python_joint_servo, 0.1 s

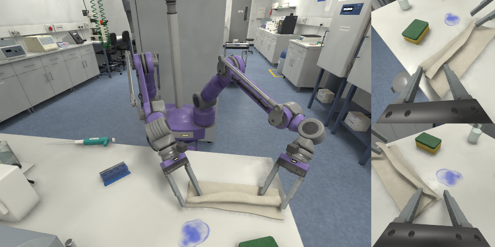R joints -24 33 103 20 43 145, 622 189 34, 47 52 -72, 74 -67 0, 55. L joints 37 37 102 50 76 95, 586 444 34, 54 -44 -72, -63 -77 0, 55. Torso joints 264. Camera 995 244 528, -85 -15 -51, -17 99 -2
right.servo_j([-0.419, 0.574, 1.797, 0.356, 0.749, 2.524])
right.gripper.move(0.055)
left.servo_j([0.647, 0.646, 1.778, 0.866, 1.323, 1.654])
left.gripper.move(0.055)
torso.move(0.264)

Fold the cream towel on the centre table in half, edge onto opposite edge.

right.servo_j([-0.413, 0.550, 1.770, 0.385, 0.727, 2.496])
left.servo_j([0.656, 0.637, 1.741, 0.894, 1.326, 1.640])
